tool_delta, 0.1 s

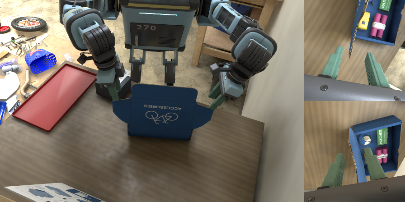R -84 666 649, 20 98 -2, 9 0 100, 36. L 240 666 626, -35 94 4, 8 -1 100, 40. Base. Camera 906, 4 73 68, 100 -5 0

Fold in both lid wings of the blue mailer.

R499497526498500499497 L500498526499500500496 B500500500
